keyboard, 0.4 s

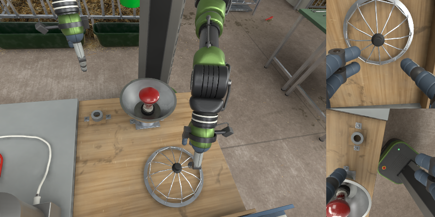R -225 419 516, -8 98 16, -46 -18 87, 90, tips 0 -54 145, 12 52 146, -12 53 147. L 142 513 236, 1 100 0, 4 0 -100, 53, tips 0 35 146, 12 -34 147, -12 -35 147. Base. Camera 715, 10 79 60, 99 -12 0

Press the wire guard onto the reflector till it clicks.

L> a5 f2 w1 x1
